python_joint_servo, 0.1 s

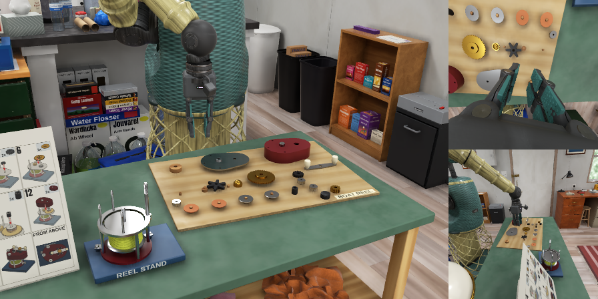R joints 137 12 42 111 -48 -50 58, 642 24 175, 0 0 -100, 9 -100 0, 26. Torso joints 550. Camera 1755 49 631, -91 3 -42, 3 100 2
arm.servo_j([2.388, 0.207, 0.732, 1.942, -0.840, -0.878, 1.013])
arm.gripper.move(0.026)
torso.move(0.550)

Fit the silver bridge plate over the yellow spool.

arm.servo_j([2.390, 0.168, 0.751, 2.024, -0.881, -0.811, 1.056])
arm.gripper.move(0.027)
